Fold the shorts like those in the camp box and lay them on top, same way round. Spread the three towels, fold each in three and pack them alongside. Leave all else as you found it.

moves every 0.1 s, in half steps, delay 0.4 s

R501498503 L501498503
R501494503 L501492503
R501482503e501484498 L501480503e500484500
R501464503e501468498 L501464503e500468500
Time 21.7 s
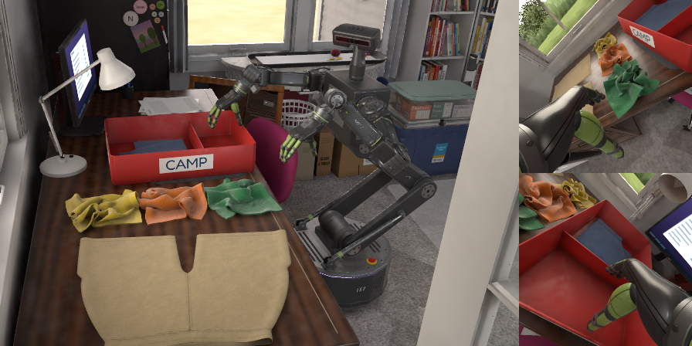C527 R474701756500600500405500468096t515488623i521606624m504606625r487607622l472604602e506675837 L541689664501600499594500533096t515512623i521394624m504394625r487393622l472396602e621689665

R501450503e501456498 L501452503e497460501
R504446502e502452496 L501446503e496456500
R502452501e501456498 L501452503e497458501
R501456503e501458498 L502456501e500460500
R501462503e500464500 L501462503e502462501
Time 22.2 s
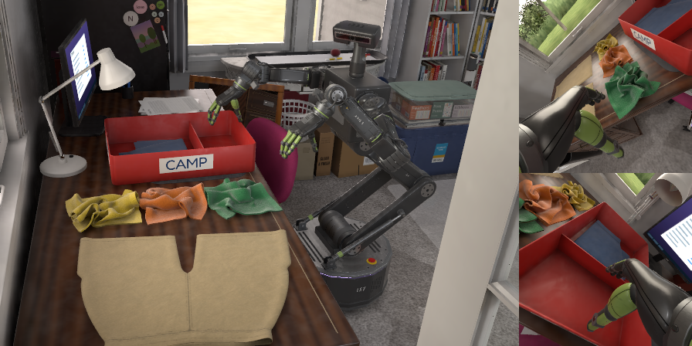C527 R474694756500600500405500468096t515488623i521606624m504606625r487607622l472604602e506669837 L541682664501600500594500533096t515512623i521394624m504394625r487393622l472396602e620683665

R501460503e500462500 L503458503e502460501
R501456503e501456498 L501454503e502456501
R501456503e500456500 L501454503e504454500
R501466503e500464500 L501466503e511458501
R503482503e500480500 L501482503e506476501
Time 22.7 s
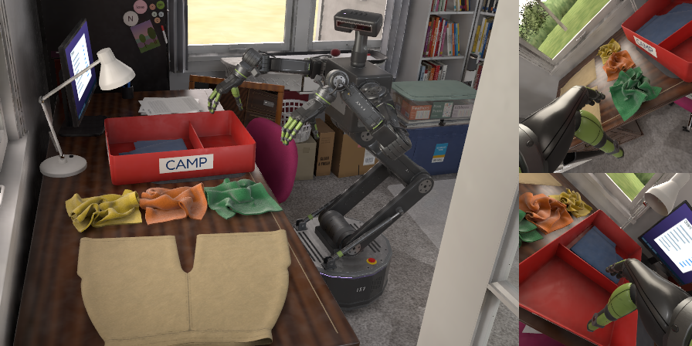C527 R474684756500600500405500468096t515488623i521606624m504606625r487607622l472604602e506660837 L541672664501600500594499533096t515512623i521394624m504394625r487393622l472396602e619674665

hold
L503498503
hold
hold
hold
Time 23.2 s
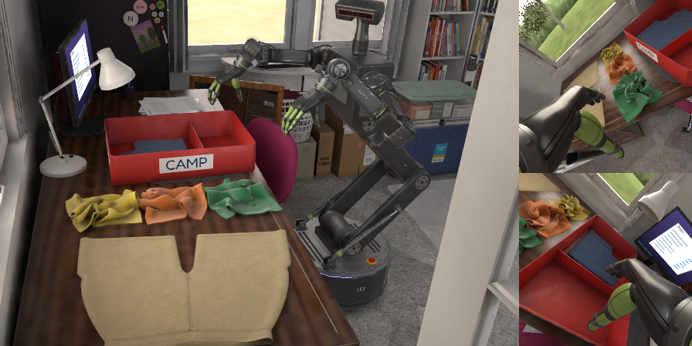C527 R474676756500600500405500468096t515488623i521606624m504606625r487607622l472604602e506650837 L541664664501600500594500533096t515512623i521394624m504394625r487393622l472396602e621664665

B500501500
B499505499
B499509499
B499514498
B498519498
B497523497
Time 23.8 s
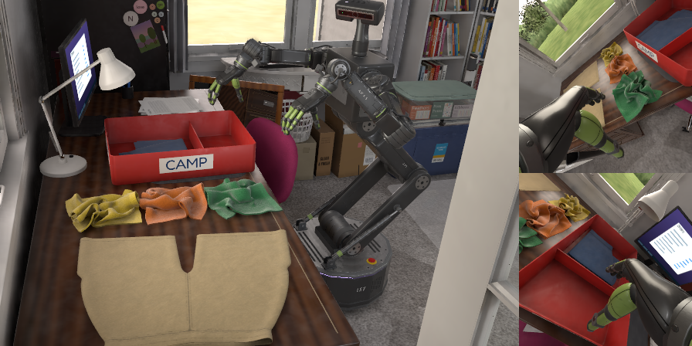C527 R474676756500600500405500468096t515488623i521606624m504606625r487607622l472604602e506650837 L541664664501600500594500533096t515512623i521394624m504394625r487393622l472396602e621664665

B497527496
B497530495
B497534495
B496538495
B496542494
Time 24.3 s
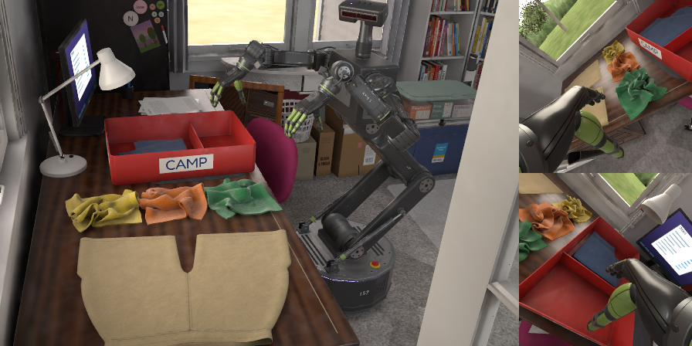C527 R477676750500600500405500469096t515488623i521606624m504606625r487607622l472604602e509650830 L543664657501600500595500533096t515512623i521394624m504394625r487393622l472396602e624664658

B496546494
B495549493
B495551493
B495554492
B495556492
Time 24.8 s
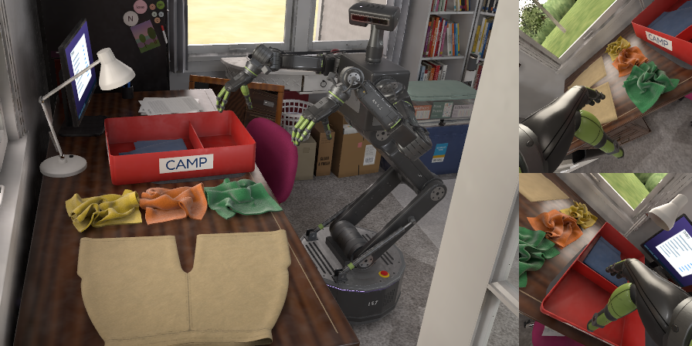C527 R484676735500600500404500471096t515488623i521606624m504606625r487607622l472604602e518650815 L548664641501600499595500531096t515512623i521394624m504394625r487393622l472396602e629664640

B494558492
B494560492
B494562491
B494563491
B493564491
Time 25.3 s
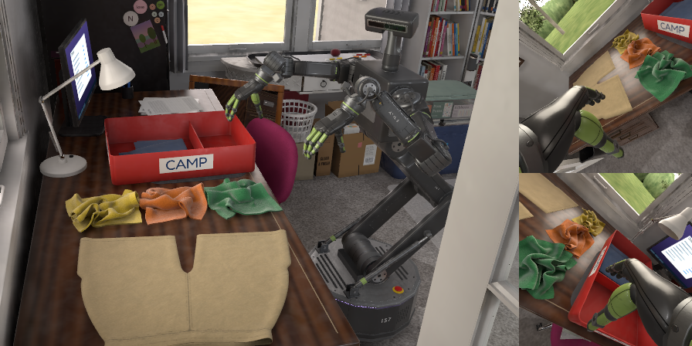C527 R495676710500600500403500474096t515488623i521606624m504606625r487607622l472604602e533650786 L556664614501600500596500528096t515512623i521394624m504394625r487393622l472396602e637664608

B493565491
B494565491
B494565491
B494565491
B493565491
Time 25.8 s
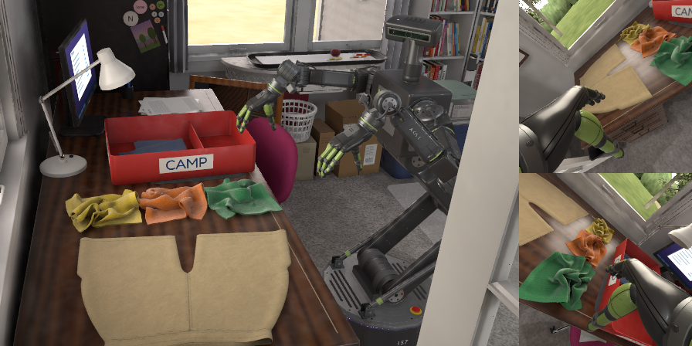C527 R505676685500600500403500477096t515488623i521606624m504606625r487607622l472604602e544650763 L564664588501600500597500525096t515512623i521394624m504394625r487393622l472396602e643664582

B494564491
B494563491
B494561491
B494559492
B494557492
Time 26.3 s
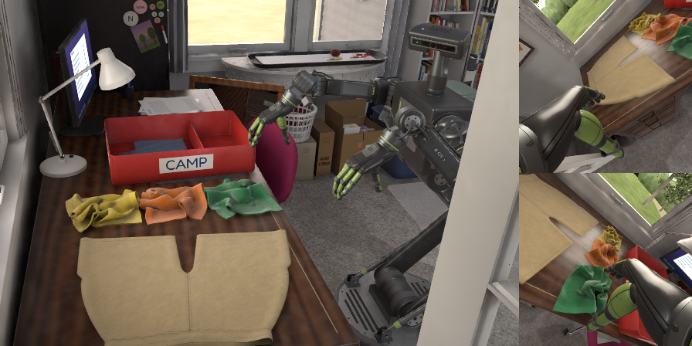C527 R517676654500600500402500480096t515488623i521606624m504606625r487607622l472604602e560650728 L572664555501600500598499521096t515512623i521394624m504394625r487393622l472396602e652664542

B495555493
B495553493
B495550493
B495547493
B496543494
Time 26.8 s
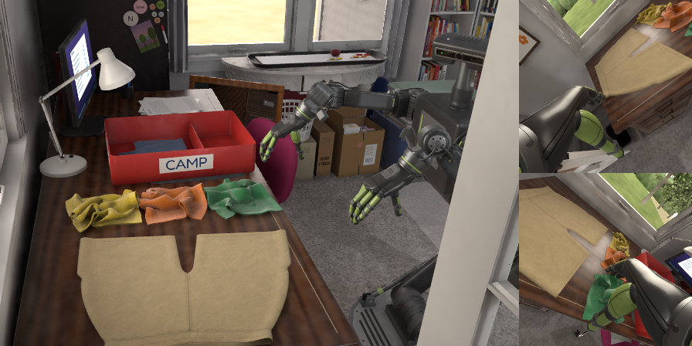C527 R525676628500600500401500484096t515488623i521606624m504606625r487607622l472604602e570650700 L577664526501600500598500518096t515512623i521394624m504394625r487393622l472396602e657664512

B496540494
B496536495
B496533495
B497528496
B498524497
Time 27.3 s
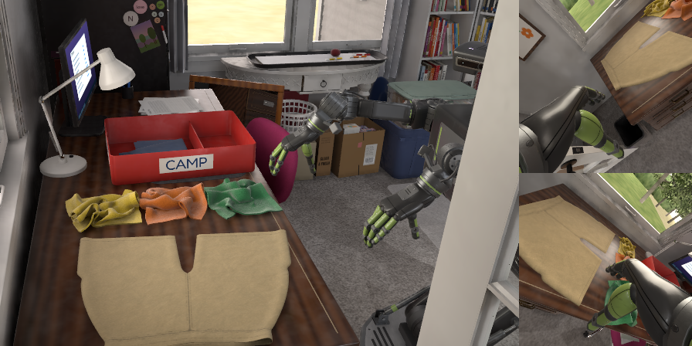C527 R532676606500600500401500486096t515488623i521606624m504606625r487607622l472604602e578650679 L581664504500600500599500516096t515512623i521394624m504394625r487393622l472396602e660664488

B498520498
B498516498
R501498503 B499512498
B500507498
B500503499
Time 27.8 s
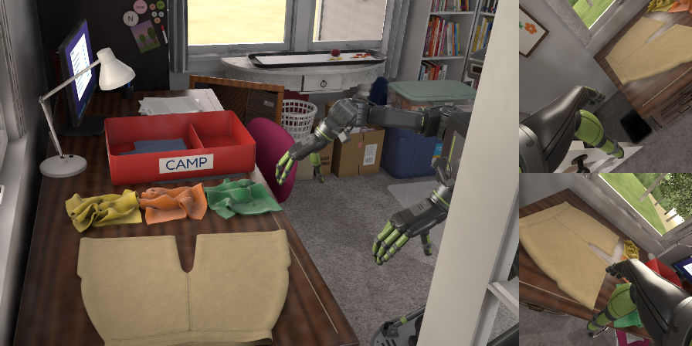C527 R535676594500600500401500487096t515488623i521606624m504606625r487607622l472604602e582650668 L583664491500600500599500514096t515512623i521394624m504394625r487393622l472396602e661664476

hold
hold
hold
hold
hold
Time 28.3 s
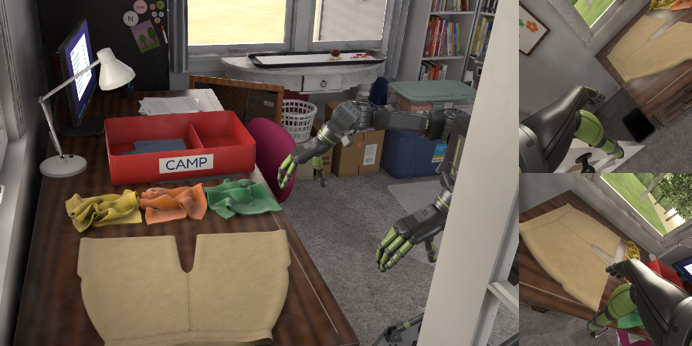C527 R536676589500600500401500488096t515488623i521606624m504606625r487607622l472604602e584650663 L583664486501600500599500514096t515512623i521394624m504394625r487393622l472396602e662664471

hold
hold
hold
R504500502498500499500
R505504498497498497500
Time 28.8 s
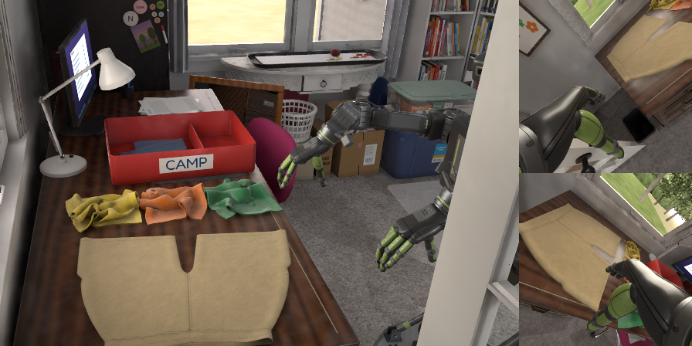C527 R536676589500600500401500488096t515488623i521606624m504606625r487607622l472604602e584650662 L583664486501600499599500514096t515512623i521394624m504394625r487393622l472396602e662664471

R509512495494496493500
R512518492490496489500e499506502
R517524488487494485500e501506512
R520526485482494481500e501512512
R526530481478494476500e501520512
R530534479475494473500e501522516
R535532477470494470500e502524519
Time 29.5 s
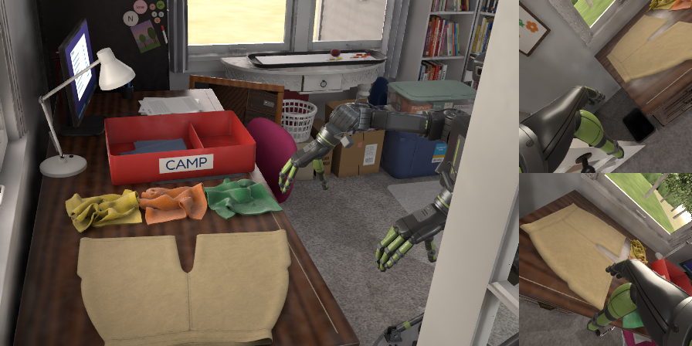C527 R538679588506600496401505486096t515488623i521606624m504606625r487607622l472604602e584652663 L583664486500600500599500514096t515512623i521394624m504394625r487393622l472396602e662664471

R539530474465496466500e503526521
R542524471462498463500e505528522
R540518470459502459500e505526522
R538506469455508455500e507530523
R533496471450514450500e510536527
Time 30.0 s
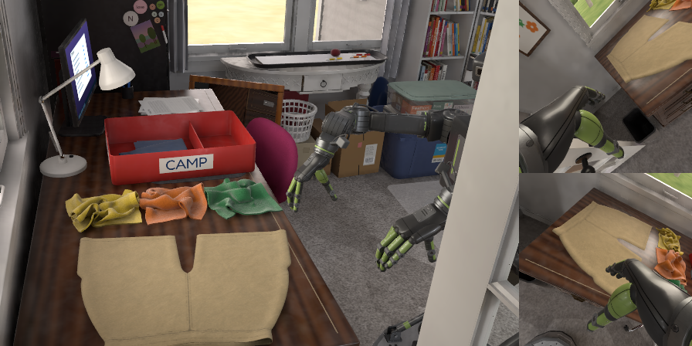C527 R547688580531591473406525476096t515488623i521606624m504606625r487607622l472604602e584658668 L583664486501600500599500514096t515512623i521394624m504394625r487393622l472396602e662664471

R525478470446520446500e509530524
R513466468442528440500e510532522
R495450469439538432500e509534518
R474436470439546423500e510534511
R455428474439552412500e507530503
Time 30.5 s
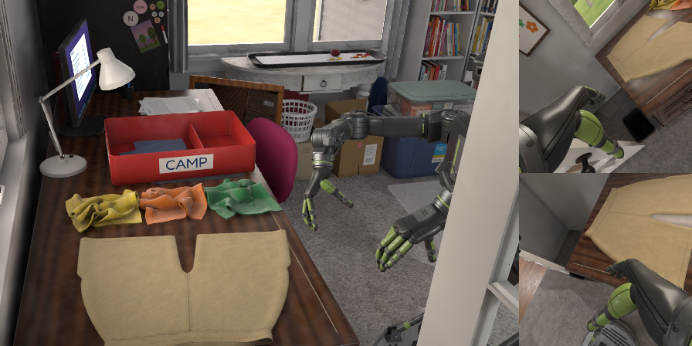C527 R557690571557559442418547467096t515488623i521606624m504606625r487607622l472604602e586664674 L583664486500600500599500514096t515512623i521394624m504394625r487393622l472396602e662663471

R440426481439552403500e504524495
R431432488438550396500e503524488
R425442496438548392500
R426460503439544390500
R429476511439538390500
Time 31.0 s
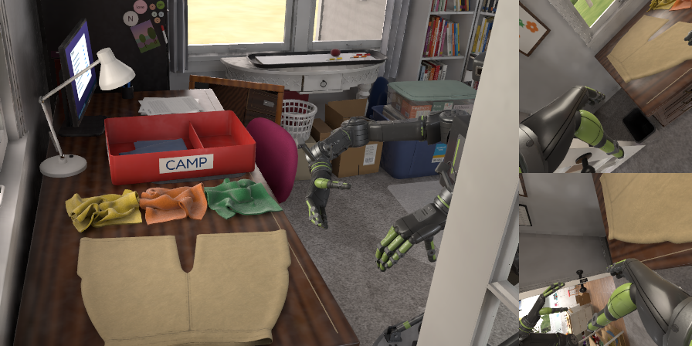C527 R552673561540480411445573459096t515488623i521606624m504606625r487607622l472604602e588673678 L583664486500600499599500514096t515512623i521394624m504394625r487393622l472396602e662664471

R435496516436536391500
R441514523435534393500e500516471
R446528530435534397500e498508475
R453538540434536399500e498506477
R461550546434540401500e499506479
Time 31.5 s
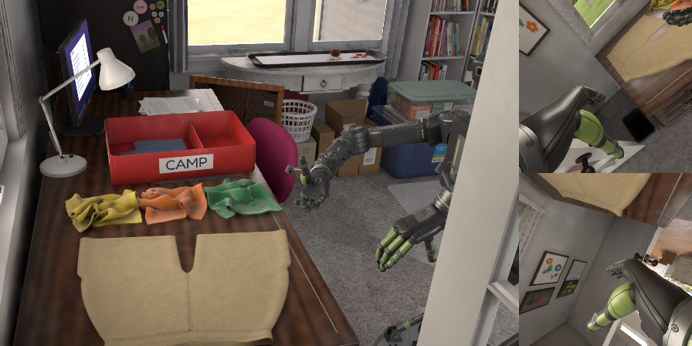C527 R529659561454435440498569427096t515488623i521606624m504606625r487607622l472604602e588678673 L583664486501600499599500514096t515512623i521394624m504394625r487393622l472396602e662664471

R468552554435542408500e499502484
R477552560438546411500e499500488
R485552566439550417500e499498493
R494550565441552422500e497494497
R502542567445552428500e497492501
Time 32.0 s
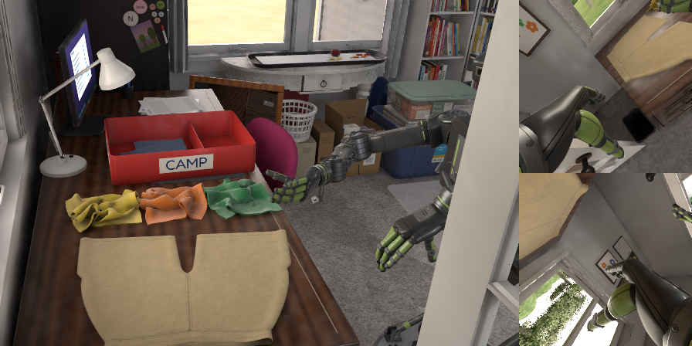C527 R512672573400499498502499400096t515488623i521606624m504606625r487607622l472604602e588681666 L583664486501600499599500514096t515512623i521394624m504394625r487393622l472396602e662664471

R509534566451552435500e497492505
R515526562457552440500e497490505
R520520556461548447500e497490505
R526514549465544453500e497490505
R527510541471540458500e499492506
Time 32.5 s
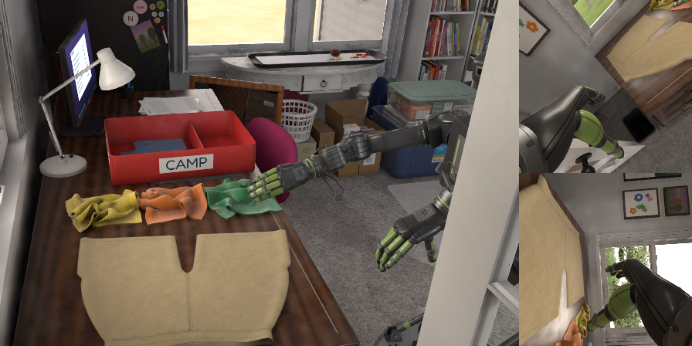C527 R510688591432571519444467424096t515488623i521606624m504606625r487607622l472604602e588679667 L583664486501600499599500514096t515512623i521394624m504394625r487393622l472396602e662664471

R525506536477534463500e498492504
R523502531482530467500e498492504
R521500525486524474500e498492504
R519498520490518480500e498492504
R516498514493514486500
